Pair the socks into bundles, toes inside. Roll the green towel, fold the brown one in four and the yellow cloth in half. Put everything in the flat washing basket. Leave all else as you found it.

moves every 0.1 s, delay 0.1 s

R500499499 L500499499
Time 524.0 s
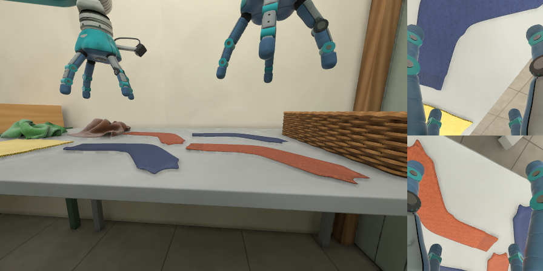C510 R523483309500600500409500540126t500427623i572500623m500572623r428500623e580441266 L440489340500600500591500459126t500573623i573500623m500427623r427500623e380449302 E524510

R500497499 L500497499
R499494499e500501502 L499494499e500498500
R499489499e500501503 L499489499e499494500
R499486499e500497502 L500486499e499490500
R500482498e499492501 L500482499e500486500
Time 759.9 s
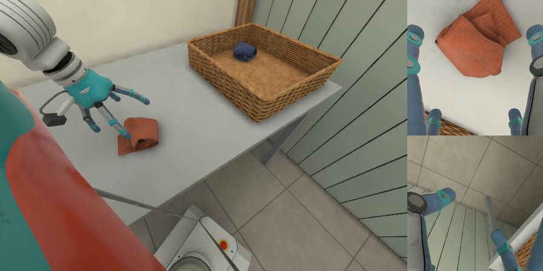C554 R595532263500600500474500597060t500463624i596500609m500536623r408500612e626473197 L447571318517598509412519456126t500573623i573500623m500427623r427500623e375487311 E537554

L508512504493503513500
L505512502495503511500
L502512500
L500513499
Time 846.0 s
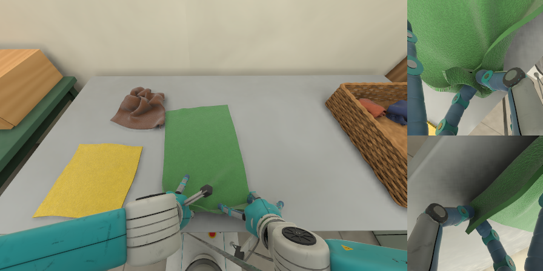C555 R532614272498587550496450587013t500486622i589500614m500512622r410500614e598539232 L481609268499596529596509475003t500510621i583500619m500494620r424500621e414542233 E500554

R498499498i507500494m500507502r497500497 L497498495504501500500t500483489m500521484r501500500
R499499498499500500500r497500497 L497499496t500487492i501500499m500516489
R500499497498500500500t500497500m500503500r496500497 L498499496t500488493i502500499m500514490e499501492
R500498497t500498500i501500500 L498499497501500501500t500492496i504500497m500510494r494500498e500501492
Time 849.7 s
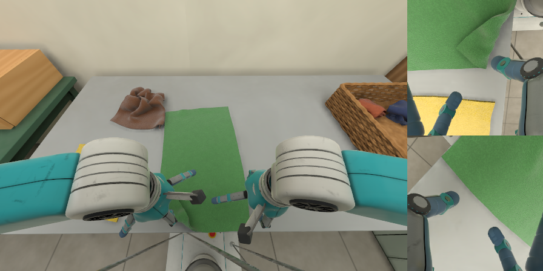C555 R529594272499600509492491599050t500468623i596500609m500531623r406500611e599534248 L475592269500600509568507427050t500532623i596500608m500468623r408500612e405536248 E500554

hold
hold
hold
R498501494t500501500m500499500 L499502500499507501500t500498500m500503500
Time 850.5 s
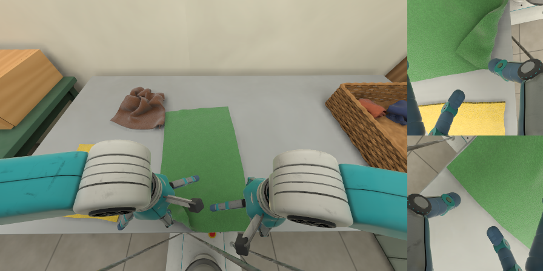C555 R528597267499600508493492599043t500471623i596500609m500528622r406500610e598535245 L475594270500600507552506415042t500528623i596500609m500473622r406500610e404534252 E500554

R497506488499501500500t500501501i501500499m500500501 L499508501499517500500t500497499i501500499m500504499r499500499
R498507490t500502499i501500500m500496499 L499508501499517501500t500500501i503500497m500499502r499500499
R498508491t500501501i501500499m500499501 L499508500498516501500t500497499i502500498m500505499
R498508491t500503499i499500501m500496499 L500507500498516501500t500499501i503500498m500500501
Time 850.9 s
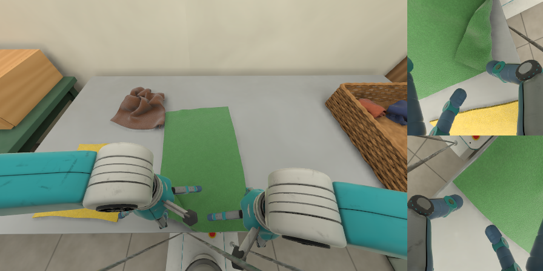C555 R526600262499600507494493600038t500474623i597500608m500525622r406500611e597537242 L474599270501600505526504404035t500525622i593500611m500477622r406500611e404532256 E500554

R498508492499501500500t500501501i499500500m500500501 L500508500499516501500t500496499m500505498r498500498e502494512
R498508494t500503499i501500499m500496499 L500508500499517500500t500490496i500500499m500514494r501500500
R498508495t500501501m500500501 L500509501498517501500t500498501i502500499m500501501r498500498
R499508496499500500500t500503499m500496499 L500509500498516501500t500497499i499500500m500504499r498500498
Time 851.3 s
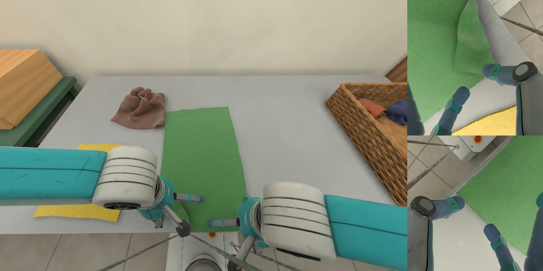C555 R525605260500600506495494600033t500476623i593500611m500523623r406500611e595538240 L474603270500600503501503400019t500518621i594500610m500485620r408500613e405529261 E500554

R500509497499501500500t500499500i503500497m500501500 L500509500499515500500t500503503i502500499m500495504r495500496
R500510499t500499500m500501500r497500497 L499510500499509500500t500497499i501500500m500504499r496500497
R500509500t500499501i503500497 L500510499t500492496i497500502m500512494r499500499
R500510500 L500510499t500501501i500500499m500497501r498500498
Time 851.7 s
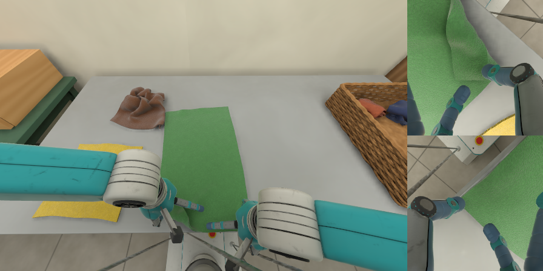C555 R525609259500600505496495600034t500476623i593500611m500523623r406500611e594539239 L474608270500600501487501401016t500516621i595500610m500487620r406500610e407529262 E500554

R500511499 L500511500i501500499r498500498
R500511499 L500511500
R500512500e497500502 L500511499500501500500t500502501m500496502
R500512500 L500512499
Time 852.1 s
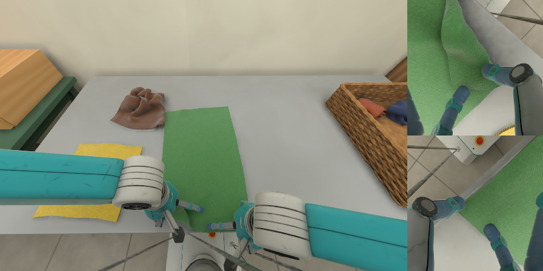C555 R525614259500600505496495600034t500476623i593500611m500524623r406500611e593540238 L474612270500600501487501401025t500520623i596500608m500481623r404500609e408530261 E500554

R500511500 L500511500
R501507499 L499507500
hold
L500499499
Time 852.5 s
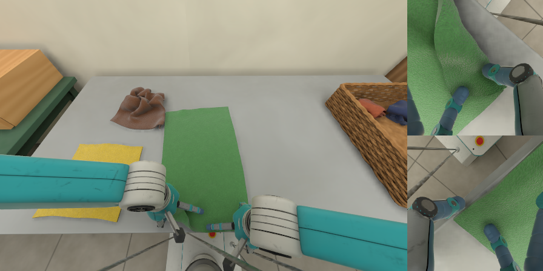C555 R525618259500600505496495600034t500476623i593500611m500524623r406500611e592540238 L474617270500600501487501401026t500520623i596500609m500480623r404500608e410531260 E500554

Rm500500501
hold
hold
R500500500
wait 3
R500501500 L500500500
L500501500
R500502499 Lm500499500
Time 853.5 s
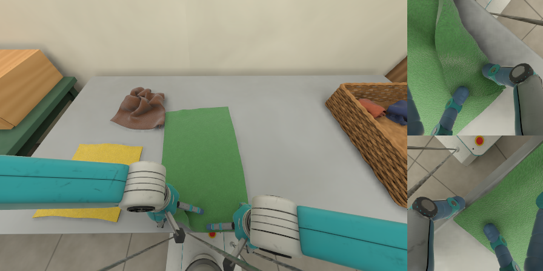C555 R525618259500600506496494600034t500476623i593500611m500523623r406500611e592540238 L474617270500600501487501401026t500520623i596500609m500480623r404500608e410532260 E500554

Rm500502501 L500501499
R500502499
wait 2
R500501499500500500500t500501500m500502501 L500500499
R500500500501500500500t500506498i502500498m500494498r498500498 L500500498t500495498i499500501m500506498r501500501
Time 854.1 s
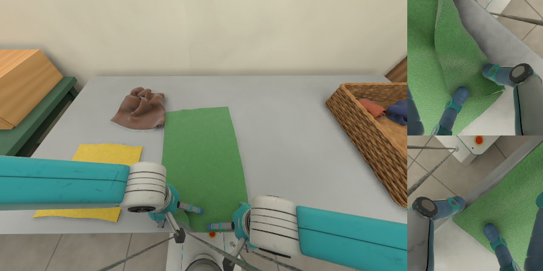C555 R525618260500600506496494600033t500476623i593500611m500522622r406500611e591540238 L474617270500600501487501401026t500520623i596500609m500480623r404500608e410532260 E500554

R500500501502499500500t500513494i500500499m500484493r501500500 Lt500489495i496500504m500515493r505500504
R500500502502499500500t500519490i498500502m500474486r503500502 L499500497t500483491i495500504m500524486
R500499502503500500500t500521488i497500503m500472482r504500503 Lt500481488i495500504m500527481r505500504
R499499502503500500500i496500503m500480487r503500503 L500499498501500500500t500486491i495500504m500519486r505500504
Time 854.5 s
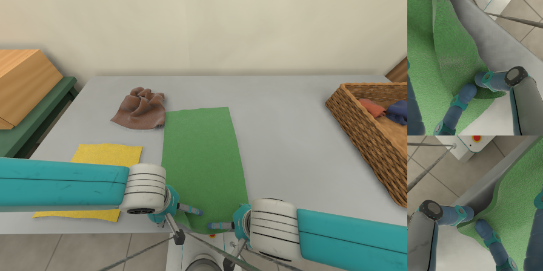C555 R525619260500599510495490599001t500491617i590500614m500506615r412500615e592540238 L474617269500600501487501401000t500506617i591500613m500498614r408500612e410532259 E500554

R499499501504500500500t500512493i496500503m500483489r502500502 L500499498t500490494i495500504m500513492r505500504
R499499502504500501500t500513492i497500502m500482488 L500499497t500509507i506500495m500488510r494500495
R500499501505500501500t500515491m500481487r502500501 Lt500508505i507500494m500488508
R500499501506500500500t500516490m500480486 L500499498t500499501i504500497m500498503r496500497
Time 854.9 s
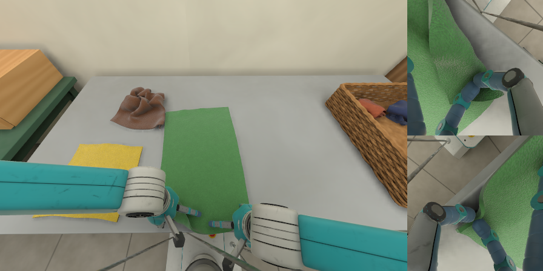C555 R525619262499599515496485599001t500491619i585500617m500505616r415500617e592540237 L474617268500600502487502401001t500509620i591500613m500495618r409500612e410532259 E500554

R500499501507500500500t500517490i499500501m500479486 L500499498t500500502i503500497m500497503r497500497
R500498502508500500500t500518489i498500501m500479485 L499499497t500496501i501500499m500500501r499500499
R500499501509500500500t500519488m500477483 L499499498501500500500t500491497i499500501m500509495r503500502
R500499501510500501500 L499500498t500486492i497500503m500517489r505500504
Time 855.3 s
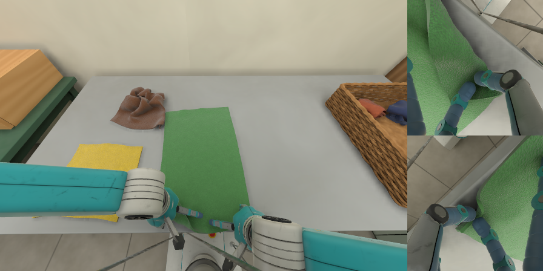C555 R525618262499597526496474597000t500492620i584500618m500506618r419500620e592541235 L474617268500600502487502401002t500507622i594500611m500492621r405500609e409532258 E500554

R500499500507500501500i498500501m500477482 Lt500489493i495500504m500515490r505500504
R500499500503500500500t500517488i497500502m500478483 Lt500492495i494500505m500510494r505500504
Rt500516489i497500502m500478484 Li494500504r505500504
Rt500518488m500477482 Lt500490494m500513492r506500504
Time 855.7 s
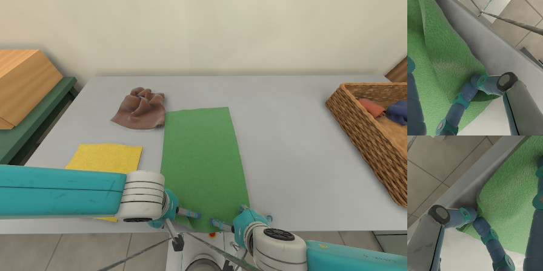C555 R525618263498594534496466594000t500493621i581500620m500506619r419500620e592541232 L474617267500600503487503401000t500504620i588500616m500495619r411500614e409532258 E500554

Rt500519486i499500500m500475479 Lt500483488m500522483r506500504
Ri500500499 Lt500482486m500524480r506500503
Ri500500499 Lt500481485m500524480r506500503
Ri497500501 Li503500498r506500503
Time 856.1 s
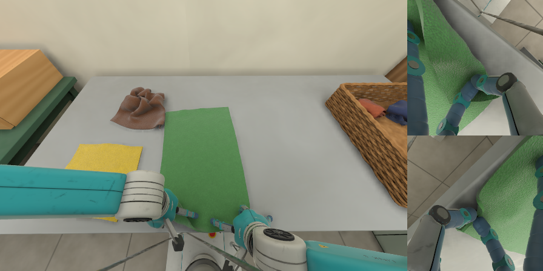C555 R525618263498594534496466594000t500493621i580500620m500506619r419500620e592541232 L474617267500600503487503401000t500503621i582500620m500496618r418500618e409532258 E500554

Ri495500503 Lr505500503
Lr504500502
Ri496500502
Ri498500501m500475479 Lt500500503i514500489m500497505r481500487
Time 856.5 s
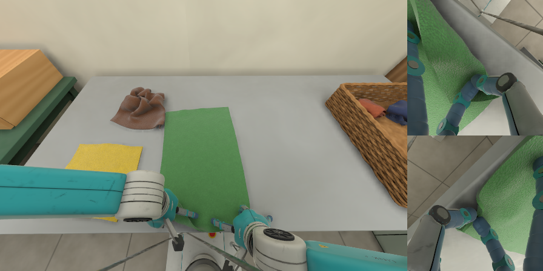C555 R525618263498594533496466594000t500493621i578500621m500506619r419500620e592541232 L474617267500600503487503401000t500503621i582500619m500497618r424500621e409532258 E500554

Lr480500487
Ri498500501 Lt500499502m500499504
Lt500495500m500503501
Lm500505503
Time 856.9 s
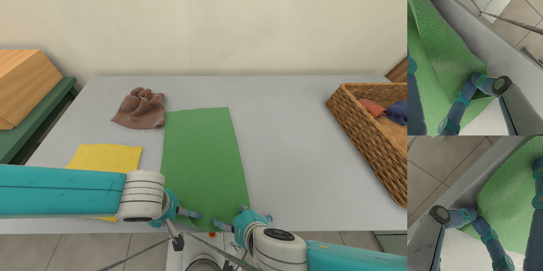C555 R525618263498594534496466594000t500493621i578500621m500506619r419500620e592541232 L474617268500600503487503401000t500504624i591500613m500494623r404500609e409532258 E500554

Lm500506502
Lt500494497m500510499
L500502499t500482489i503500498m500521486r503500502
Rt500518487m500477481 Lt500476484i501500499m500528479r505500504
